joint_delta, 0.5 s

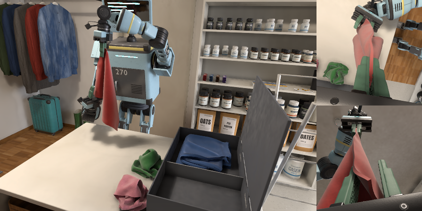R joints 39 -3 -30 64 -4 76 -132, 488 -8 1146, 8 34 94, 96 -27 2, 30. L joints 129 12 -86 68 -63 104 -28, 462 34 1327, 0 -12 -99, -100 0 0, 3. Torso joints 510. Base. Camera 1453 667 1467, -90 -28 -35, -31 95 4

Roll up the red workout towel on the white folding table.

R500499500510499489501485 L500500500500500500501498 B500500500
